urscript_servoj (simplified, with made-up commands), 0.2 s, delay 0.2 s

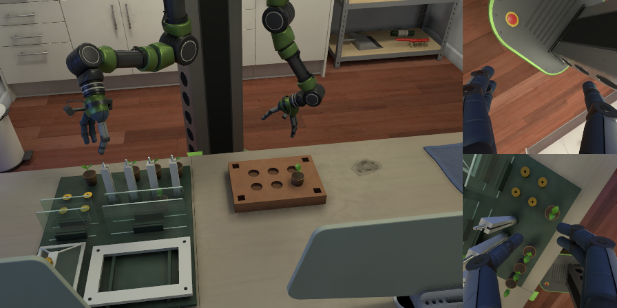R joints 74 -6 117 38 -90 99, 253 -582 915, 5 -25 -97, -99 -15 -1, 50, tips 0 -34 145, 12 33 147, -12 33 147. L joints 34 -10 45 0 -95 0, 78 217 561, -28 -20 -94, -77 -53 34, 126, tips 0 75 145, 12 -74 147, -12 -74 147. Torso joints 682. Base. Camera 1281 -737 1640, -67 39 -63, 53 85 -3
right: servoj([1.2860, -0.1116, 2.0379, 0.6664, -1.5698, 1.7319])
right: rq_move(155)
right: set_thumb([0.000, -0.034, 0.145])
right: set_index([0.012, 0.033, 0.147])
right: set_middle([-0.012, 0.033, 0.147])
left: servoj([0.5973, -0.1739, 0.7879, 0.0071, -1.6603, 0.0016])
left: rq_move(0)
left: set_thumb([0.000, 0.075, 0.145])
left: set_index([0.012, -0.074, 0.147])
left: set_middle([-0.012, -0.074, 0.147])
set_torso([0.682])
set_base([0.000, 0.000, 0.0000])

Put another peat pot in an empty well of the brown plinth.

right: servoj([1.3679, -0.0708, 1.8233, 0.6698, -1.4386, 1.6108])
right: rq_move(154)
set_base([0.000, 0.000, 0.0002])
